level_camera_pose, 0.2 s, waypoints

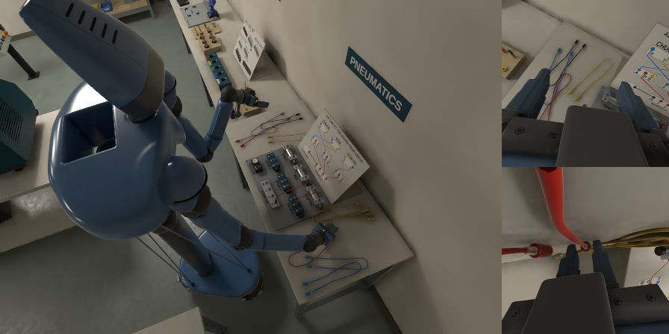R 277 1316 520, 63 57 53, -64 0 77, 22. L -49 956 1082, 58 64 50, 65 0 -76, 94. Base. Camera 2134, -8 82 57, 100 10 0
R569829380563557553436500577022 L488739520558564550565500424094 B500500500

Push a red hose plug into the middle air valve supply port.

R569829380563558552436500577000
